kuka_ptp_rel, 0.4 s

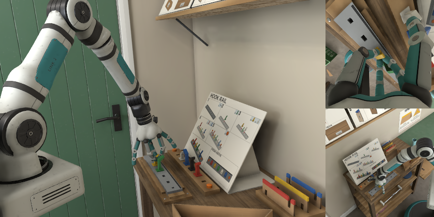R joints -10 33 110 -19 30 146, 595 57 67, 17 -13 -98, -49 -87 3, 13, tips 0 -14 147, 89 -29 145, 8 12 146, -8 11 147, -90 -29 145. Torso joints 774. Base. Camera -217 -756 548, 71 66 -24, 67 -74 -7

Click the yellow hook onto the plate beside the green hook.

PTP_REL {A1 0.05, A2 0.92, A3 -0.15, A4 -0.44, A5 -0.70, A6 0.45}
GRIP(0.0)
SET_thumb({thumb_x 0.0, thumb_y 13.9, thumb_z -10.6})
SET_index({index_x -0.5, index_y -0.5, index_z -0.5})
SET_middle({middle_x -6.9, middle_y -9.4, middle_z -9.0})
SET_ring({ring_x 6.7, ring_y -9.2, ring_z -8.0})
SET_little({little_x -1.2, little_y -1.1, little_z -1.2})
